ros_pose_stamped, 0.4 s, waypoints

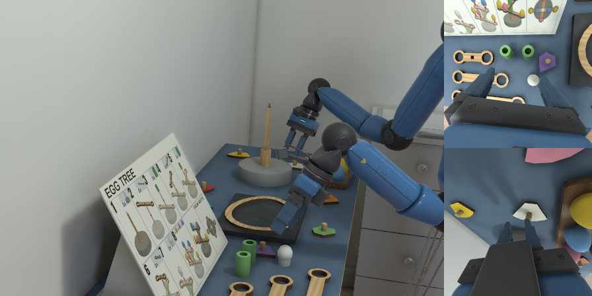R 543 -419 56, 31 22 -93, -95 17 -28, 29. L 445 347 113, 44 16 -88, -10 -97 -23, 94. Base. Camera 264 1714 686, 23 -93 -28, -97 -25 5
right_pose: {position: {x: 0.5429, y: -0.4192, z: 0.0560}, orientation: {x: -0.642, y: 0.742, z: -0.021, w: 0.192}}
right_gripper: {position: 0.0285}
left_pose: {position: {x: 0.4453, y: 0.3465, z: 0.1127}, orientation: {x: -0.967, y: 0.074, z: -0.220, w: 0.099}}
left_gripper: {position: 0.0940}
base: {forward: 0.0000, left: 0.0000, turn_left: 0.000}

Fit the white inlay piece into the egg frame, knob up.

right_pose: {position: {x: 0.5381, y: -0.4166, z: 0.0554}, orientation: {x: -0.844, y: 0.505, z: -0.114, w: 0.139}}
left_pose: {position: {x: 0.4453, y: 0.3465, z: 0.1127}, orientation: {x: -0.967, y: 0.074, z: -0.221, w: 0.099}}
base: {forward: 0.0001, left: -0.0001, turn_left: 0.000}
